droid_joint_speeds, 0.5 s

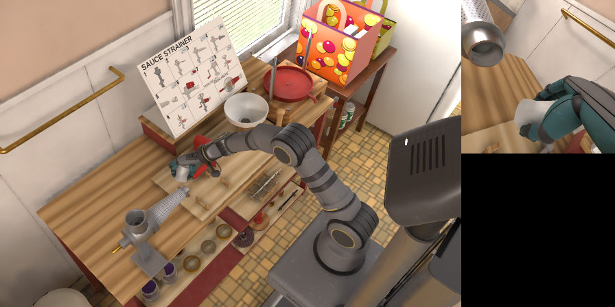R joints -4 45 -6 92 -85 -35 67, 612 105 124, 16 24 -96, 79 55 27, 32, tips 12 16 104, 18 61 105, 4 61 105. Torso joints 555. Base. Camera -33 582 1220, 42 -47 -78, -74 -67 1

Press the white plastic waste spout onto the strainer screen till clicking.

[0.25, -0.25, 0.14, 0.70, 0.77, -0.53, -0.05, 0.78, 0.000, 0.000, 0.000, 0.000, 0.000, 0.000, 0.000, 0.000, 0.000, -0.001, 0.000, 0.000, 0.000]
